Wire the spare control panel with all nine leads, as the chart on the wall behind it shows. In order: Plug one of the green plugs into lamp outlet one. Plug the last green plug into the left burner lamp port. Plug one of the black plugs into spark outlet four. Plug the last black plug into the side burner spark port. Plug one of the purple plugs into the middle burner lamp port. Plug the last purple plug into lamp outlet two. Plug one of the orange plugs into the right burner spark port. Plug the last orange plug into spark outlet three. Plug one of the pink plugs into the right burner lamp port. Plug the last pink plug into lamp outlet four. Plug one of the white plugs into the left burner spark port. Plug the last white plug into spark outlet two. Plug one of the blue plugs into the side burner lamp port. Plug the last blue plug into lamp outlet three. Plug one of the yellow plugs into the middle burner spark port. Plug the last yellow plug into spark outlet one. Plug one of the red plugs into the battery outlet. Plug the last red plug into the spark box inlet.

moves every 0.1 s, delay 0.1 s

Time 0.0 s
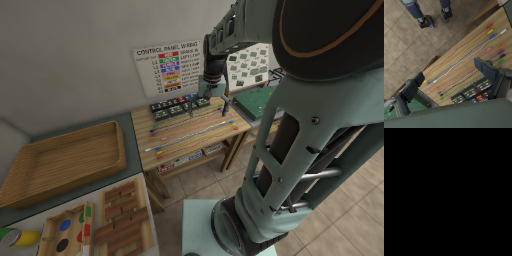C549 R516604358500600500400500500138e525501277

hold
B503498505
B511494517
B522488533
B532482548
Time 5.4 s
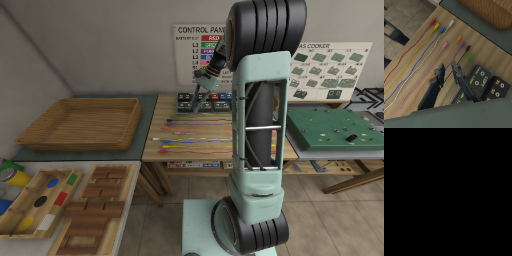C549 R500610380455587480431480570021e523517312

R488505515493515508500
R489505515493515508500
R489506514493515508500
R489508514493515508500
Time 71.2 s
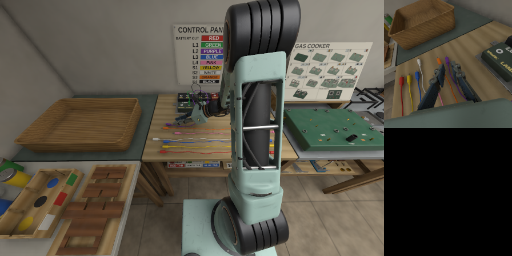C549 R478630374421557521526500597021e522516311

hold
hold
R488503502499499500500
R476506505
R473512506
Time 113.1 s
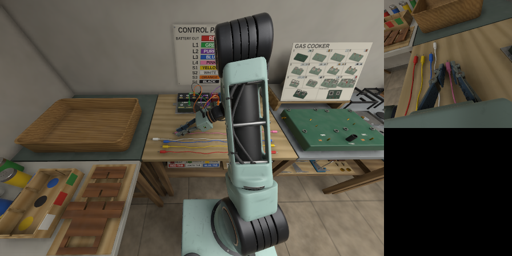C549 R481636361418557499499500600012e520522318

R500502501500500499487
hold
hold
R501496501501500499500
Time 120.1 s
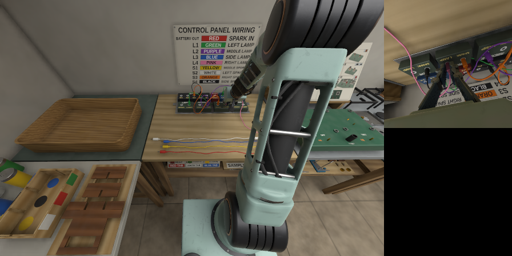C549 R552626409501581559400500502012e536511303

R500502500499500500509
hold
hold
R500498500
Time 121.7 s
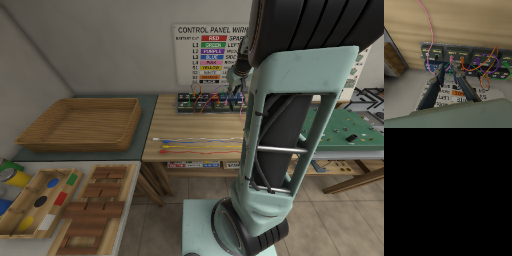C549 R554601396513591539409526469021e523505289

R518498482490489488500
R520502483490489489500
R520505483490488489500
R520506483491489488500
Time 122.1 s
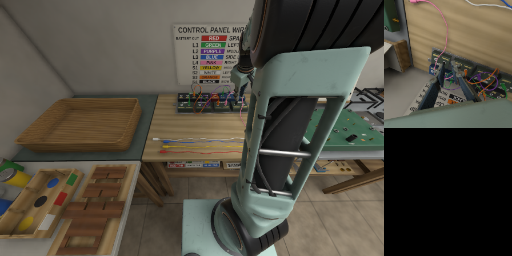C549 R562600388523593528421534449021e523505289

R520507483491489488500
R520507483491489488500
R520508483490489488500
R519507484490489488500
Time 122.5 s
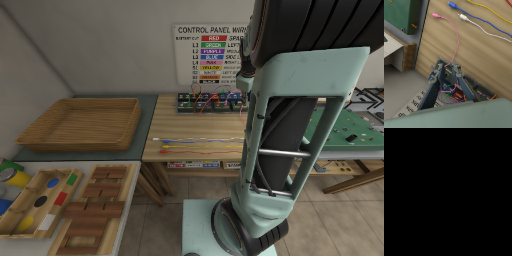C549 R570603380535592520438538432021e523505289

R519508484490489488500
R519509484491489489500
R519509484491489489500
R520508484491489488500
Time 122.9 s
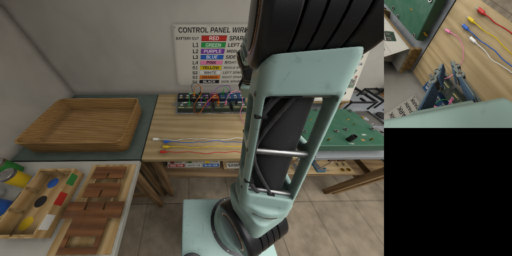C549 R579607373547587514457536417021e522505289

R519508484491489488500
R519509483491488488500
R519510484490488488500
R518511485490489488500
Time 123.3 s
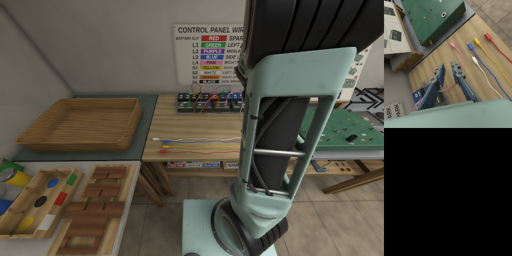C549 R587610366559580512479530407021e520505290

R517514486491489488500e486506510
R515516487491489488500
R513518489491489488500
R511521491491489489500
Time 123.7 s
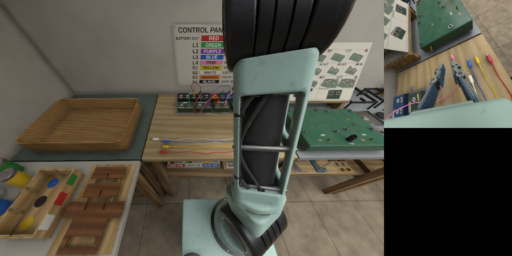C549 R594617360571570512499517401021e514509296

R508523493491489489500
R505522496492490489500
R503519498494493492500
R501517498496495495500
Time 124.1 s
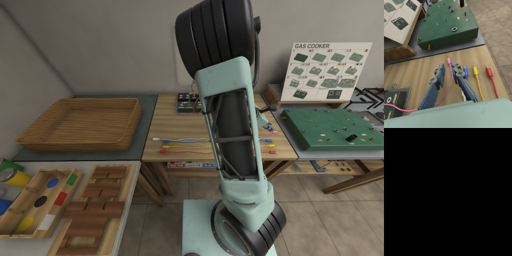C549 R598626357579559515517503401021e501519307

R501510499
R500504500
hold
hold
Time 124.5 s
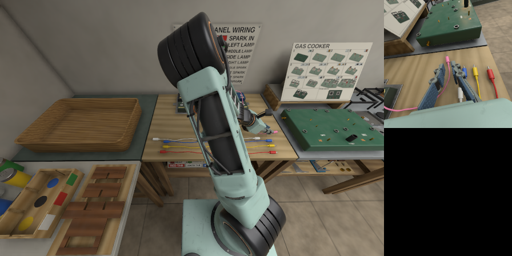C549 R598630357580557516519500402021e498522310

hold
R512502503
R524506506500499500500
R527512506
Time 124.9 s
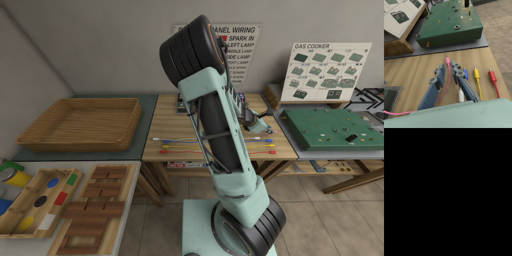C549 R603631358580558516520500402021e498525314

R522514505
R512513503
R504510501
R499505501e494508504
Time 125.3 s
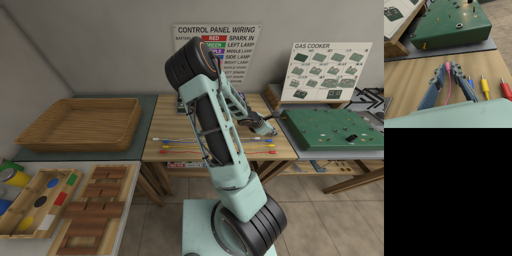C549 R609636359580557516520500402021e497534322

hold
hold
hold
R499503500500500501479
hold
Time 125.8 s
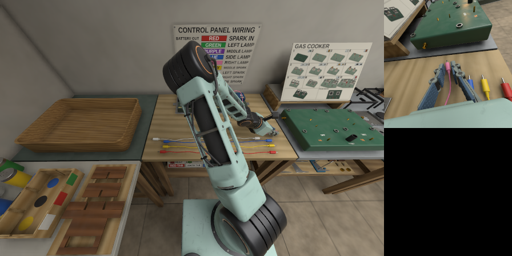C549 R609636360581557517520500402021e496535322

R499503501
R498503503500499501500
hold
hold
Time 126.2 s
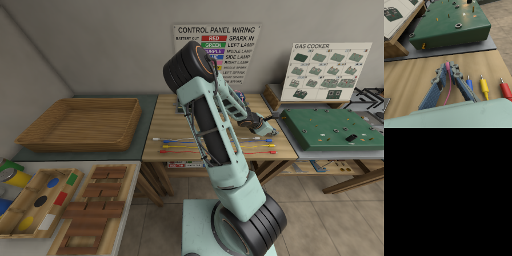C549 R610637359581557516520500402012e496535322

R498497503501500502500
R498488504502502503500
R499478504504505505500
R498473506507508508500
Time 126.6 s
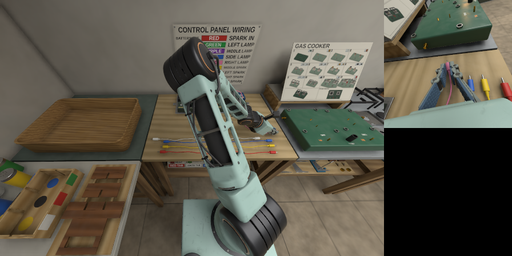C549 R609633360579559516518502402012e502527317

R497473510509511511500
R495475514509512512500
R494477518508511512500
R493480521508510511500
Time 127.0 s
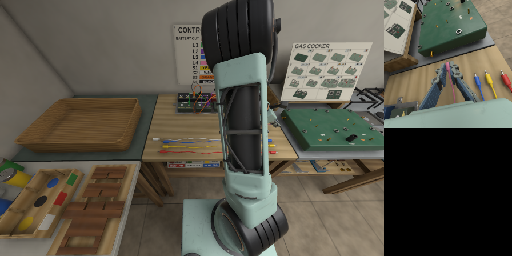C549 R607622365571569512501517401012e520512305

R492481523509511511500
R492482523509511511500
R492481524509511511500
R492482523509511511500
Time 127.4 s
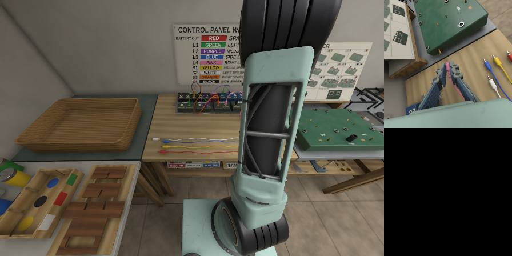C549 R604613375561578511481528406012e527510302

R492482523509511511500
R492482523509510511500
R492484524509510511500
R491485525509511511500
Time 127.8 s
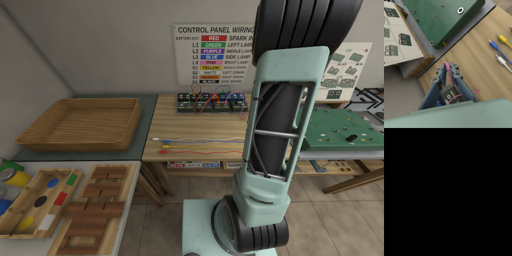C549 R600605385549586513461535415012e531511303

R491487526509511511500
R491488527510511511500
R491490528510511511500
R491491528509511511500
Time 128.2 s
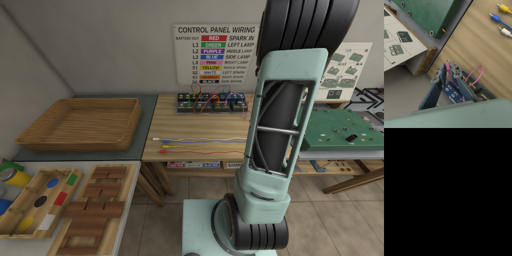C549 R596600397537591518441538429012e535514308

R490493528509511511500
R490495528509510511500
R490496529510510511500
R490498530510511511500
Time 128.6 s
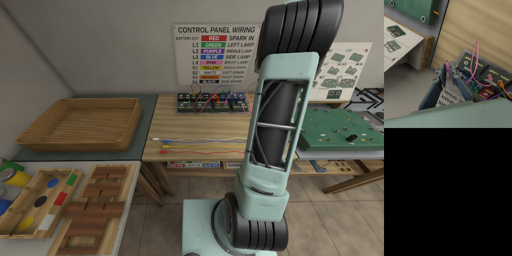C549 R592597410525593525424535445012e539518313

R490500529509511511500
R490500530509511511500
R490503529510511511500
R490507528510510511500
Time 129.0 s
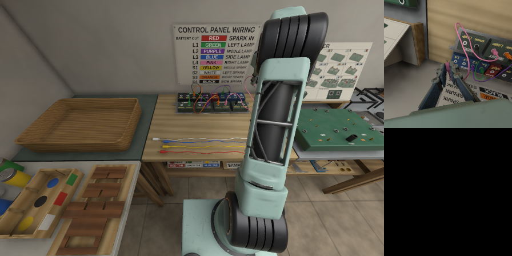C549 R588597423515593534411528464012e542523319

R492513524510510511500
R494520519509511511500
R496526512509511511500
R498529506510511511500
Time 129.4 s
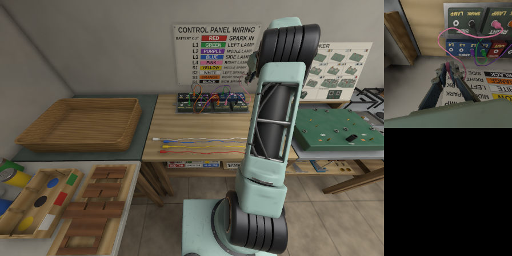C549 R585604432507589545403516483012e545526322

R499529502509510511500
R499526500508509510500
R500523500506507507500
R501517499503504503500e503502501
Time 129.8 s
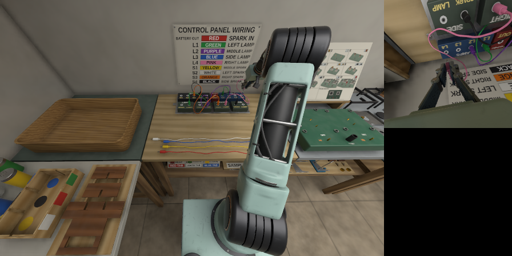C549 R584616434501583556400502499012e549526320

R500511499501502502500e500502503
R499506500
hold
hold
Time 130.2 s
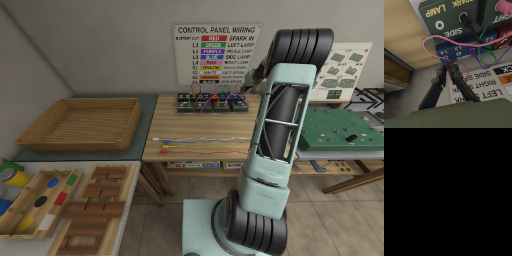C549 R584620434500582557400499502012e549527321

hold
R501504499
R502507498499500499500
R501508499
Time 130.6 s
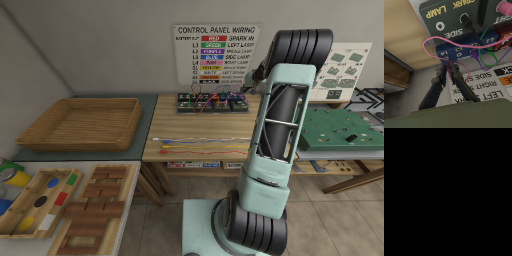C549 R584622433501582557400500502012e549527321

R500506500
R500505500
R500506499
hold
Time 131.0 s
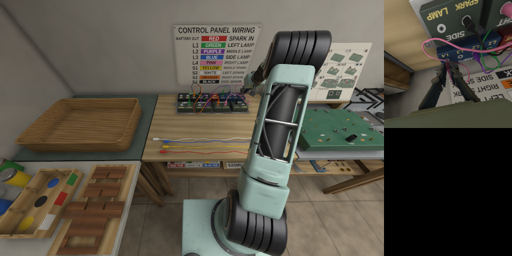C549 R585623434501582558400501501012e550527322

hold
R500503500
R500500499
R500497499
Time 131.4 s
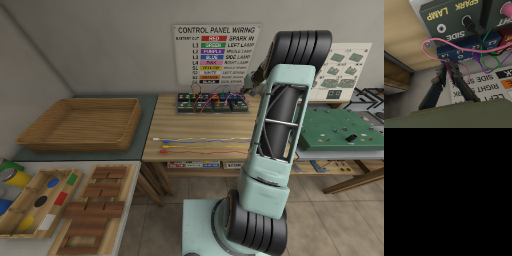C549 R584623433501582557400500502012e549527321

R500495498
hold
R500501500
R500504501
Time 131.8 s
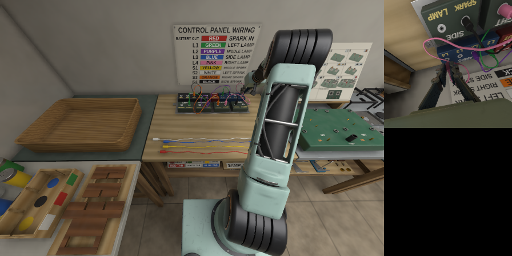C549 R584622433501582557400500502012e549527321

R500505500
R500505500
R500505500
R500506500
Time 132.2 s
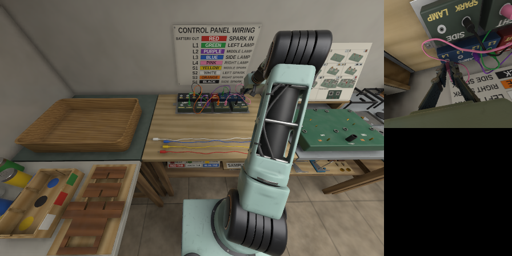C549 R584623433501582557400501501012e550527322

hold
hold
R500502500
R500499500
R500497500
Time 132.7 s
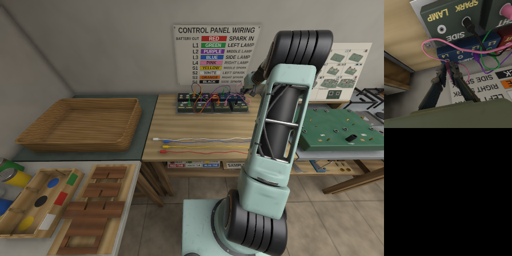C549 R584623433501582557400500501012e549527321

R500496501
hold
R500501501
R500504500
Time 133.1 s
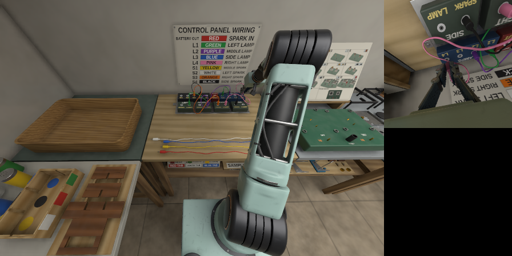C549 R584622433501582557400500502012e549527321

R500505500
R500505500
R500506500
hold
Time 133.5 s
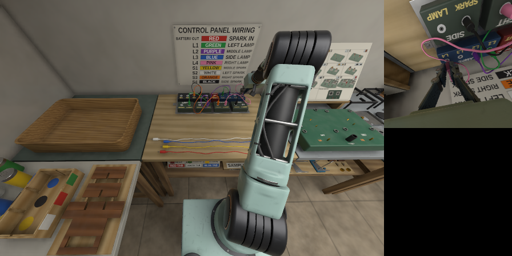C549 R584623433501582557400501502012e550527322

hold
R500503500
R500500500
R500498501
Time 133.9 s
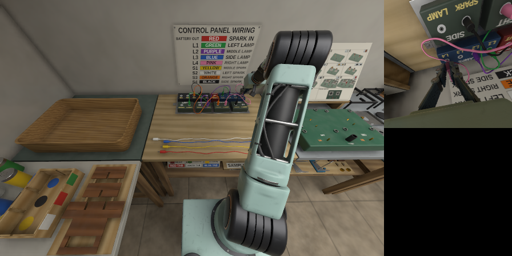C549 R584623433501582557400500502012e550527321

R500497502
hold
R500501500
R500504500
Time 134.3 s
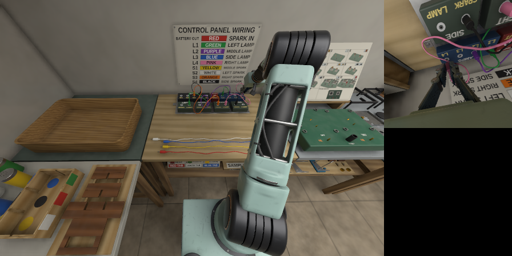C549 R584622434501582557400500501012e549527322

R501505500
R501505500
R500505499
R500505499
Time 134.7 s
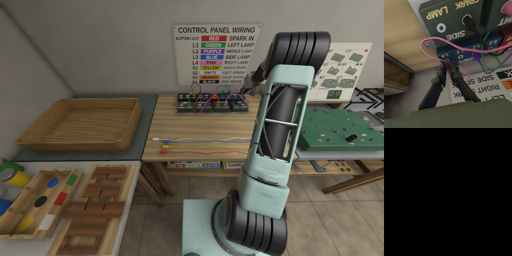C549 R585624434501582557400500501012e550528322

hold
hold
R500508500
R500512500498500501500
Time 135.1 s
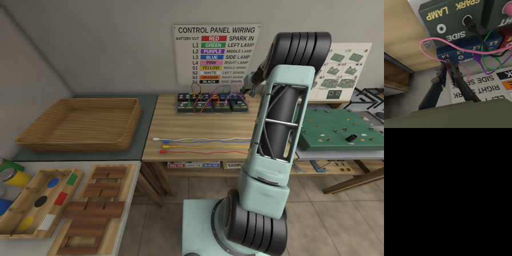C549 R585625434501582557400500502012e550528322

R500515499497500501500
R500517499497500500500
R500517498
R500512499
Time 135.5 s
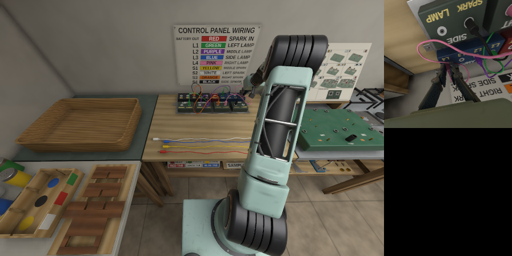C549 R585627434501582557400501502012e551529323

R500506499498500501500
R499500500499500500500
R499499500
hold
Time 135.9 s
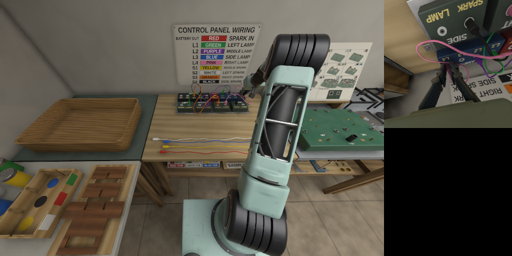C549 R585626434501582557400500502012e550529323

R500500500
R500502500
hold
hold
R500502500500500500510
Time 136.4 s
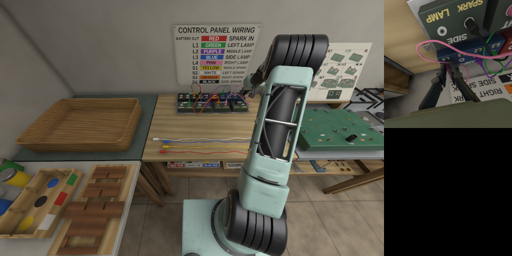C549 R585626434501582557400500501012e551529323

R500502500500500500509
hold
hold
R499495502
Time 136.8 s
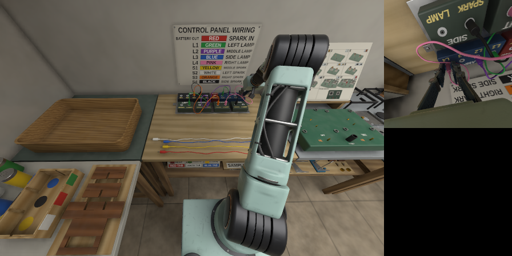C549 R585627434501582557400500501021e551529323

R499487506
R500477502498499499500
R501469490496497497500
R500466482493494495500
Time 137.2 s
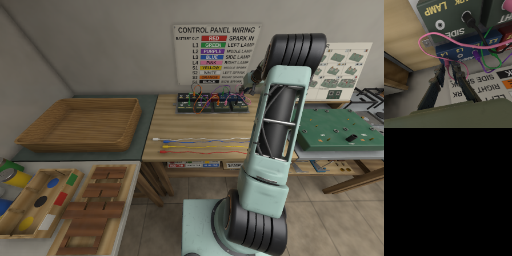C549 R585620434501583555400502500021e548527321

R500467481490491492500
R500471481488490490500
R500474479487490490500
R498477476487490490500
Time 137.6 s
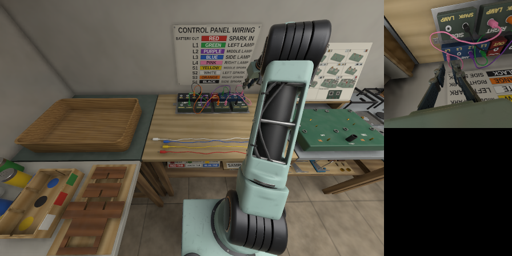C549 R584606426505590543402512486021e543523318

R497484473487490489500
R494491471487490489500
R492496468487490490500
R492501467487490490500
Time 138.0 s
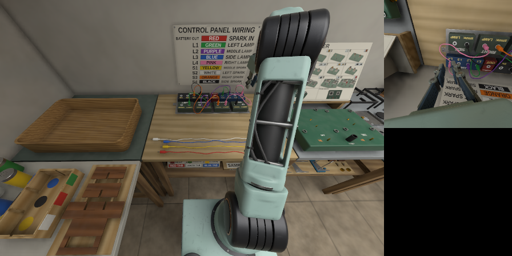C549 R582600414515595527408523468021e537519314

R492504466487490490500
R491505467487490490500
R491506467486490489500e481494491
R492507467486490489500e482495492
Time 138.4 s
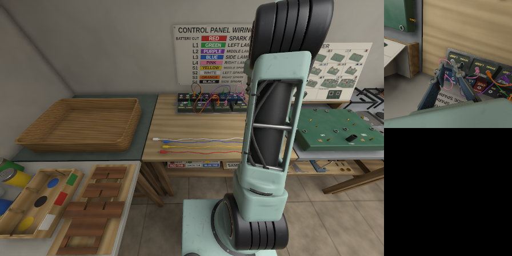C549 R579601399526596512418528450021e530515310

R491508468487490490500e484495491
R492508469487490490500
R492509469487490490500
R492510469487490490500
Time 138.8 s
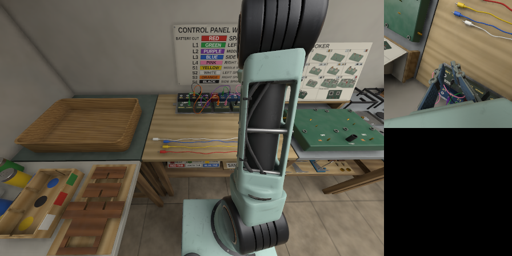C549 R575604385540592499432529433021e524512305

R492510468487490490500
R492510469487490490500
R492511469487490490500
R492512470487490490500
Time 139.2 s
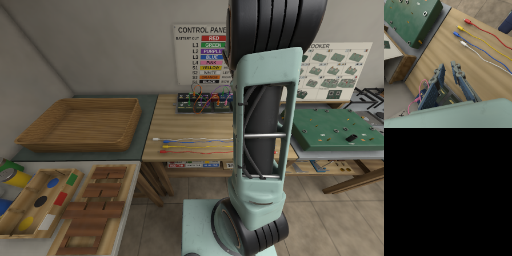C549 R571608372554584490448524418021e518511301

R492514470487490490500
R493517473487491490500
R494521476487491489500
R495525481488491490500
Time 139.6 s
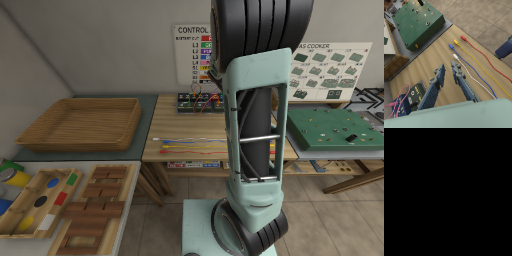C549 R568615360568572484464514408021e512512302

R496528486488490491500
R498526492490492492500
R499522496493495494500
R500516498496497497500
